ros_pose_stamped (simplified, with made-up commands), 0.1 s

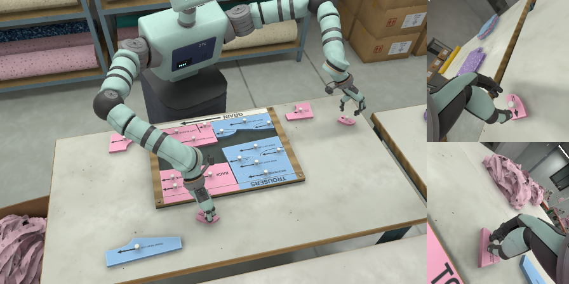R 718 -254 18, 0 0 -100, 100 -4 0, 6, tips 13 29 104, 20 46 105, 6 50 105. L 615 417 53, 0 0 -100, -77 -64 0, 38, tips 12 -14 104, 20 -65 105, 5 -65 105. Base. Camera 1198 -485 990, -57 31 -76, 49 87 -1
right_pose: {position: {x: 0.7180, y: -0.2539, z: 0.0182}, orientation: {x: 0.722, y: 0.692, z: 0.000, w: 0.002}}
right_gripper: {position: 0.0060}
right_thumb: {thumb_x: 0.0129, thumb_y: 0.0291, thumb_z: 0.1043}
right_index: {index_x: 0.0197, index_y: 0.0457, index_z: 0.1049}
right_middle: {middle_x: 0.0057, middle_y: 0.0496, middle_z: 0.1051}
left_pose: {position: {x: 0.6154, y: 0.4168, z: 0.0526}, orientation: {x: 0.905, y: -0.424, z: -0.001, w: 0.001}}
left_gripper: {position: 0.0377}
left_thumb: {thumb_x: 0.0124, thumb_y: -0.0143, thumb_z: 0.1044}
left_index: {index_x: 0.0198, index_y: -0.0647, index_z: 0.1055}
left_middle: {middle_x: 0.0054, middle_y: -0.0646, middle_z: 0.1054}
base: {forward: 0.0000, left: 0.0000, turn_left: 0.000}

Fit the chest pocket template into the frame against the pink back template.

right_pose: {position: {x: 0.7181, y: -0.2540, z: 0.0260}, orientation: {x: 0.722, y: 0.692, z: 0.000, w: 0.002}}
right_gripper: {position: 0.0000}
right_thumb: {thumb_x: 0.0130, thumb_y: 0.0320, thumb_z: 0.1036}
right_index: {index_x: 0.0193, index_y: 0.0441, index_z: 0.1044}
right_middle: {middle_x: 0.0057, middle_y: 0.0475, middle_z: 0.1051}
left_pose: {position: {x: 0.6154, y: 0.4168, z: 0.0527}, orientation: {x: 0.905, y: -0.424, z: -0.001, w: 0.000}}
left_thumb: {thumb_x: 0.0125, thumb_y: -0.0141, thumb_z: 0.1044}
left_index: {index_x: 0.0198, index_y: -0.0647, index_z: 0.1054}
left_middle: {middle_x: 0.0054, middle_y: -0.0651, middle_z: 0.1053}
